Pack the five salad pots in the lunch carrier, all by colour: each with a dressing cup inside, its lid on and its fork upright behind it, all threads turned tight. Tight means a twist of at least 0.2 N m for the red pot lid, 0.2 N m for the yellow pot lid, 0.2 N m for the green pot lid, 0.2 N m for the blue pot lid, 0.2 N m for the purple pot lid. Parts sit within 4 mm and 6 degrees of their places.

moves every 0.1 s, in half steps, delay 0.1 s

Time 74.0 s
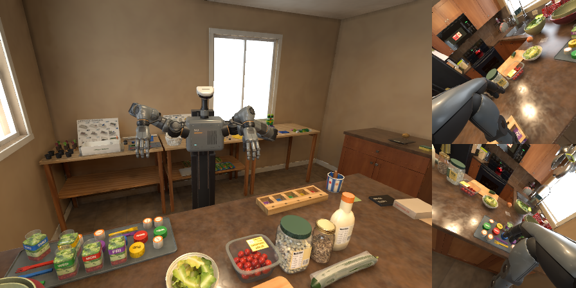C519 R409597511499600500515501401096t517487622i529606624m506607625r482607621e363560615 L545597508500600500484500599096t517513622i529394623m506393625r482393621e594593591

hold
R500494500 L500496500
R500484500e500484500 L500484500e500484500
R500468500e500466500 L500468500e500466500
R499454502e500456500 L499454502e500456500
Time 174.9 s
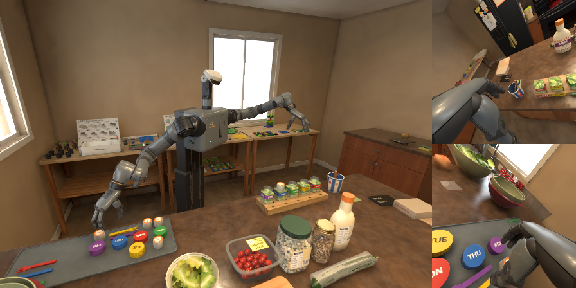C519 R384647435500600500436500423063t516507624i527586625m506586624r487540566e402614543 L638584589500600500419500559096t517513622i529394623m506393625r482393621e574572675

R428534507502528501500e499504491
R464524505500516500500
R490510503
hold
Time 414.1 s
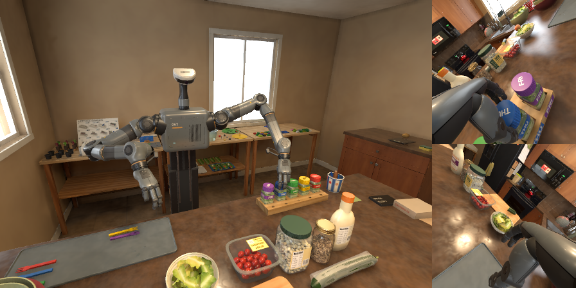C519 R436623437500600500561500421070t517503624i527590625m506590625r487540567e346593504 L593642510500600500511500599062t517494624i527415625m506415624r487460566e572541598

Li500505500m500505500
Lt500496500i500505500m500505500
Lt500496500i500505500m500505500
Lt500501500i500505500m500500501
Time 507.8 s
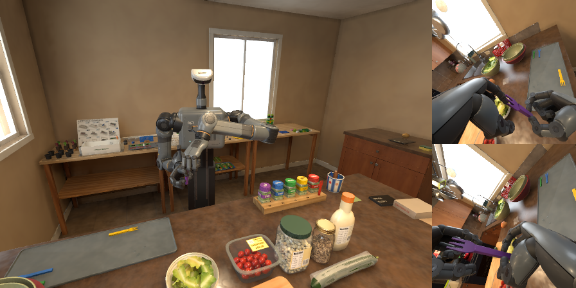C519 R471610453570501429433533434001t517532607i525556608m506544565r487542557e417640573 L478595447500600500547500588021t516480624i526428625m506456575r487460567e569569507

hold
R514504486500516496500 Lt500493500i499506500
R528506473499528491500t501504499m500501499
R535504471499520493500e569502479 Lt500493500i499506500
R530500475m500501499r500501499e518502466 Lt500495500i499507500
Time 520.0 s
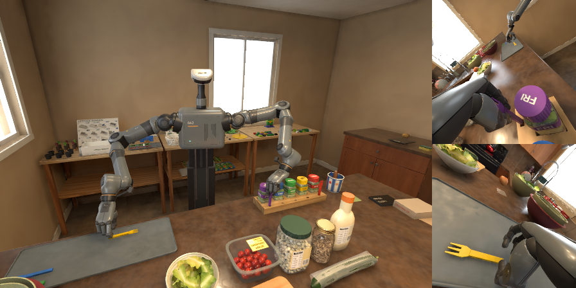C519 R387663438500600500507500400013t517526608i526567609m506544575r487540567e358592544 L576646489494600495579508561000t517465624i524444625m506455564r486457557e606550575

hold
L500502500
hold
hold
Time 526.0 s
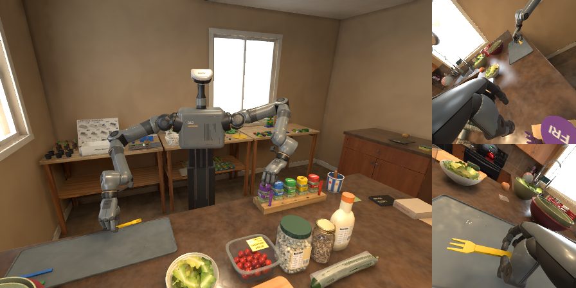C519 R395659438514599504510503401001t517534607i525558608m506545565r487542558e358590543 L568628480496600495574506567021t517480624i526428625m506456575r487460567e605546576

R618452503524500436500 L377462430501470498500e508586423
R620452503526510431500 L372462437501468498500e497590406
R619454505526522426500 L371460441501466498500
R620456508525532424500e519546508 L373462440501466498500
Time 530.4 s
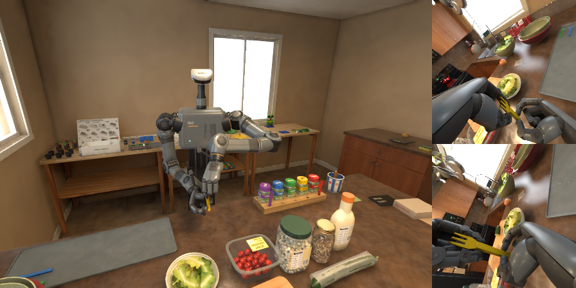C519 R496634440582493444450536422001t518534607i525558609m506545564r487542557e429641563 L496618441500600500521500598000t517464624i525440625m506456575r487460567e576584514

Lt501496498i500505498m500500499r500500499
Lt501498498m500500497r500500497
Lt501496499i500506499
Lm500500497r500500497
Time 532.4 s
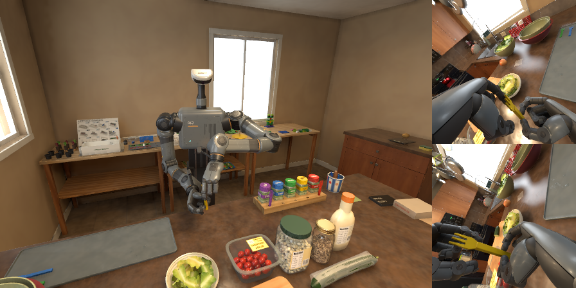C519 R493634442582493444450536422000t517534607i525558609m506545563r486543556e427641565 L496618440500600500521500598021t517479623i526428625m506456574r487460566e576584514

hold
hold
hold
L497500501
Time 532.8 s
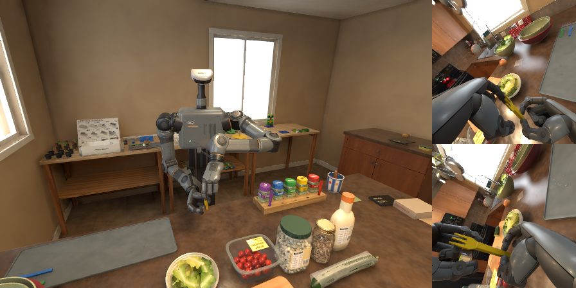C519 R493634442583493444450536422000t517534607i525558609m506545563r486543556e427641565 L496618440500600500521500598021t517480623i526428625m506456574r487460566e576584514

hold
hold
hold
R503500499506504507500
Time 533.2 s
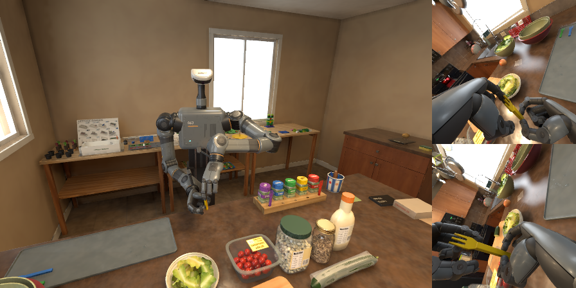C519 R493634442583493444450536422000t517534607i525558609m506545563r486543556e427641565 L496618441500600500521500598021t517480623i526428625m506456574r487460566e576584514

R505500498509506515500
R508500497512508518500
R510500497512508518500
R508500497
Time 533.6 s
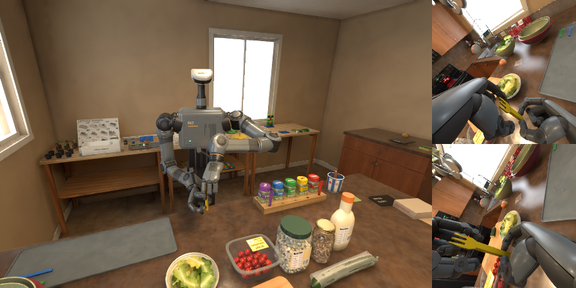C519 R494634441580505440442536427000t517534607i525558609m506545563r486543556e426641560 L496618441500600500521500598021t517480623i526428625m506456574r487460566e576584514

R505502498
L500500500
R500500500
hold
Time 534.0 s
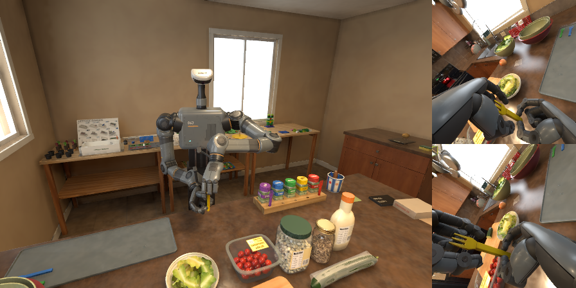C519 R495635441579509439440535428000t517534607i525558609m506545563r486543556e426641560 L496618440500600500521500598021t517480623i526428625m506456574r487460566e576584514

hold
R498492506 Lt500497500i500501500
R494486509 Lt500495500i500503500
R495490507
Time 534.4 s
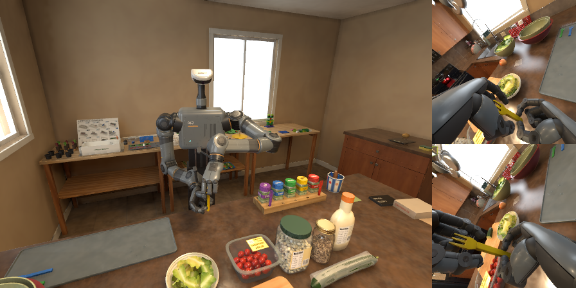C519 R495634441579509439440535428000t517534607i525558609m506545563r486543556e426641560 L496618440500600500521500598020t517479623i526428625m506456574r487460566e576584514

Lt500496500i500504500
Lt500496500i500503500
R500500500 Li500503500
Lt500497500i500503500
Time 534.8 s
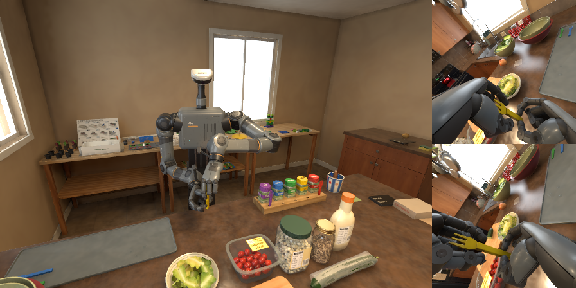C519 R494633442579509439440536428000t517534607i525558609m506545563r486543556e426641560 L496618440500600500521500598013t517474623i525432625m506456574r487460566e576584514

Lt500497500i500503500
Lt500497500i500503500
Lt500496500i500504500
Lt500496500
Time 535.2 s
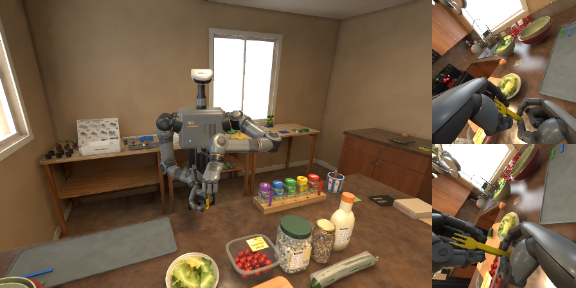C519 R494633442579509439440535428000t517534607i525558609m506545563r486543556e426641560 L496618440500600500521500598008t517470623i525436625m506456574r487460566e576584514

Lt500496500i500504500
Lt500496500i500504500
Lt500496500i500504500
Lt500501500i500504500
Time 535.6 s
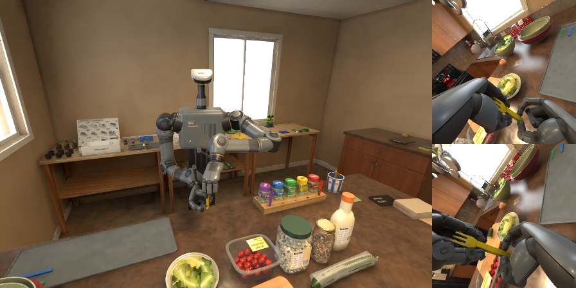C519 R494633442579509439440536428000t517535607i525558609m506545563r486543556e426641560 L496618440500600500521500598001t517466624i525440625m506456574r487460566e576584514

Lt500497499i500502499
Lt501493498i500505498m500500498r500499498
Lt501491497i499505497m500500497r500500497
Lt501490497i499507497
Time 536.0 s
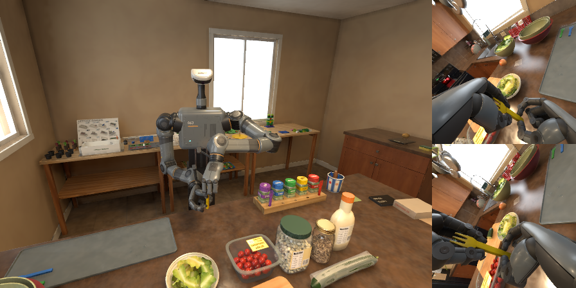C519 R494633442579509439440535428000t517535607i525558609m506545563r486543556e426641560 L496618440500600500521500598000t517466624i525442625m506456574r487460566e576584514

Lt502487495i499512495m500500497r500500497
Lt502487496i499513495m500500497r500500497
Li499514495m500500497r500500497
Lm500500497r500500497
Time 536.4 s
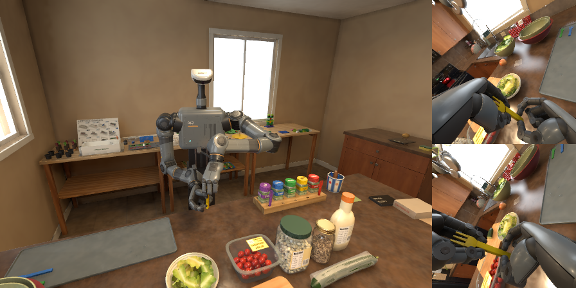C519 R494633442579509439440535428000t517534607i525558609m506545563r486543556e426641560 L496618440500600500521500598000t516464623i525442624m506456570r487460562e576584514

Lt503487496i499513495m500500497
Lm500500497r500499497
Rt501503499i500497498
Rt500501500i500499500 Lm500500497
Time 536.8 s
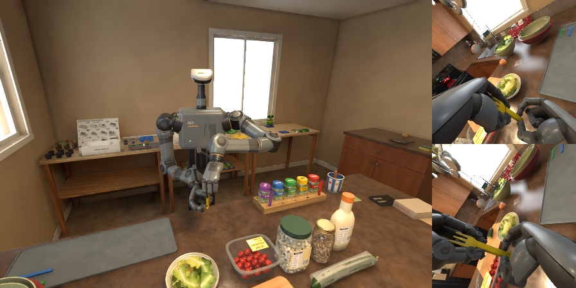C519 R494633442579509439440535428000t517534607i525558609m506545563r486543556e426641560 L496618440500600500521500598000t516464623i524443624m506456566r487459558e576584514

Rt500499500i500501500 Lm500499498r500499499
Rt500498500i500501500
Rt500498500i500502500
Rt500497500i500503500
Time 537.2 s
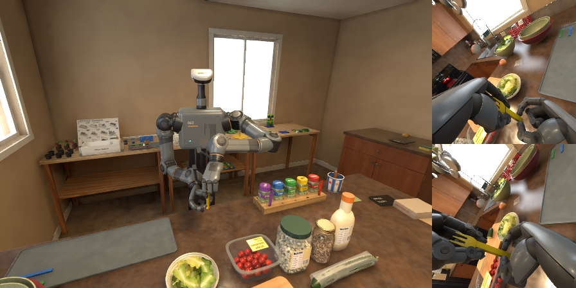C519 R494633442579509439440535428003t517533607i525559609m506545563r486543556e426641560 L496618440500600500521500598000t515464623i524443624m506455564r487458557e576584514

Rt500495500i501506500m500500502r500499502
Rt500491501i501509500m500499506r500498505
Rm500498507r500497506
Rt500495500m500499507r500498507 Lt505486496r500499499
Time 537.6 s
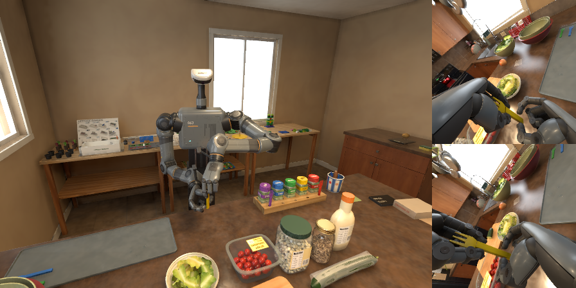C519 R494633442579509439440535428013t517526608i526567609m506544567r487542559e426641560 L496618440500600500521500598000t515464623i524443624m506455564r487458557e576584514

Rm500500506r500499505
Rr500500504
hold
R497498503
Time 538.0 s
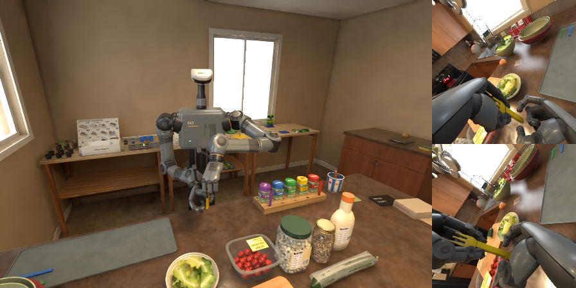C519 R494633442579509439440535428017t517523608i526569609m506543574r487540565e426641560 L496618440500600500521500598000t516464623i524442624m506455564r486457556e576584514

R493498508m500500501e488500502
R483498515
R471496523
R459496533
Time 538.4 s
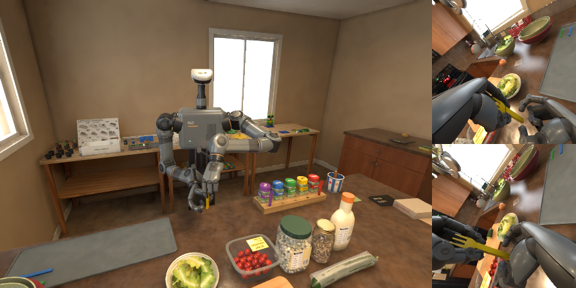C519 R492632444579509439440535428017t517523608i526569609m506543575r487540566e422641563 L496618440500600500521500598000t516464623i524442624m506455564r486457556e576584514

R455494536
R470496525 Le492524503
Le483548506
Le475562509
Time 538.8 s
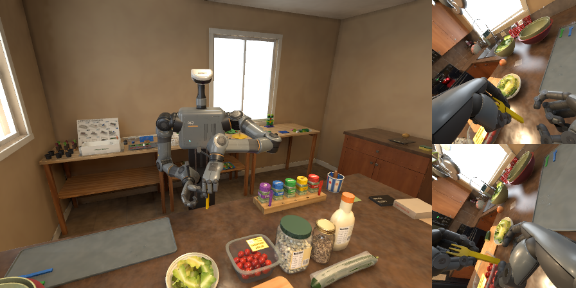C519 R484631449579509439440535428017t517523608i526569609m506543575r487540566e417640569 L496617441500600500521500598000t516464623i524442624m506455564r486457556e575586514

R499500497501500503500 L504502500e476560512
R470496499506490511500e435492474 L528500511500502500500e504540523
R435490500514478525500e373474450 L554498526498506499500
R409484500518466542500e349450442 L576496535498508499500
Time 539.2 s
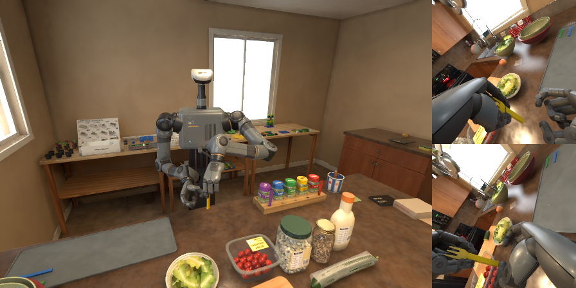C519 R482632449580513441441535427017t517523608i526569609m506543575r487540566e412640567 L498618441500600500522500598000t516464623i524442624m506455564r486457556e572597517

R399482500520456551500e360436445 L588496543498510499500
R397478499520446562500e383430448 L600496545500510500500
R396476501517438574500e401422440 L610498549500512500500
R395478503511432584500e400396433 L615496551498514499500
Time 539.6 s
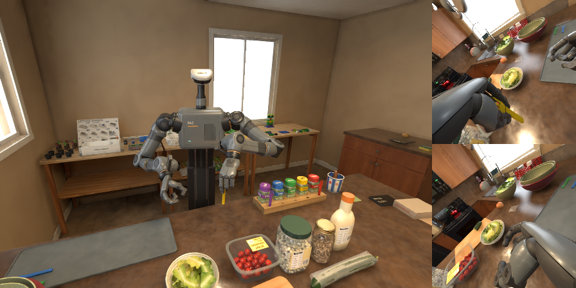C519 R458629449580555476457524413017t517523608i526569609m506543575r487540566e379623551 L519617452500600498530501596000t516464623i524442624m506455564r486457556e592596537

R393480504503428588500e402372438 L618496555497516501500
R386480503497428587500e418370458 L620496555497516501500
R383482506488434582500e437386490 L621496558500518500500
R389484509484444571500 L621496558500520500500e533448621
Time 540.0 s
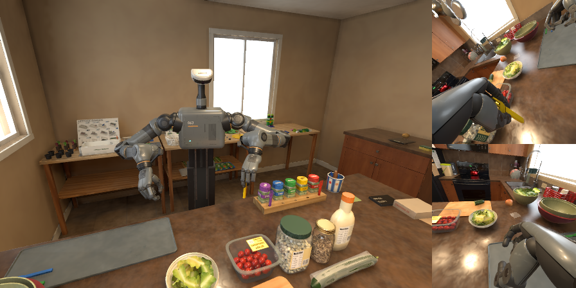C519 R436626450542590505492509401017t517523608i526569609m506543575r487540566e364603543 L541616462500600496539504592000t516464623i524442624m506455564r486457556e603589557

R406488509485456552500 L622494556497520501500e515466612
R432494507488470534500 L622496556497518501500e502494602
R467500502493486517500 L623498554498520499500e491522581
R490500498 L624502555500520500500e484538565
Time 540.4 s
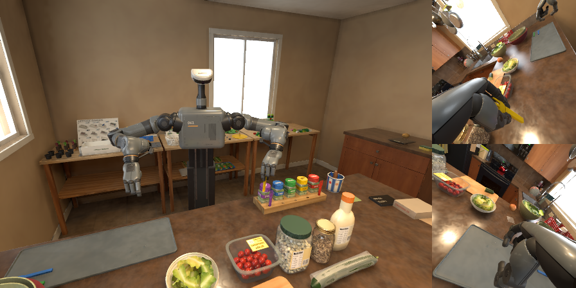C519 R415624452502600502523501403017t517523608i526569609m506543575r487540566e356588548 L566615475499600494552506585000t516464623i524442624m506455564r486457556e606582581

L625508553499518502500e483536552
L624516555499518502500
L622524556499518502500
L618530555499518502500
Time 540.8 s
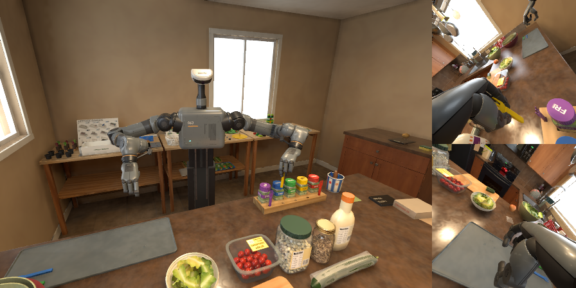C519 R414624451500600501525501403017t517523608i526569609m506543575r487540566e356587548 L591616487497600492564508577000t516464623i524442624m506455564r486457556e603589593

L616536554499516502500
L616538554500514500500
L614540553500514500500e504498491
L602544546499512502500e508494481
